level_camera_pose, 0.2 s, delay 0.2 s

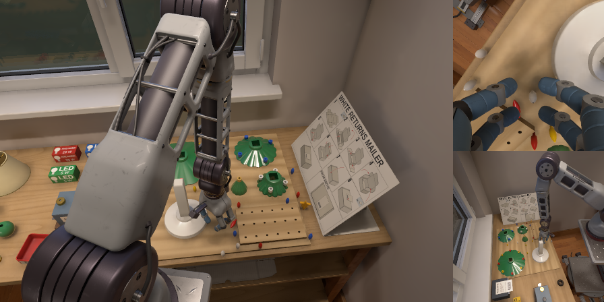R -46 826 488, 0 100 0, -73 0 68, 22, tips 18 -19 147, 18 19 146, -18 19 146, -18 -19 146. Base. Camera 908, -1 73 69, 100 2 0
R488706372500600500427500568022t500500500i500500500m500500500r500500500 B500500500

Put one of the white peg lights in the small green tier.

R488708374500600500424500565022t500499499
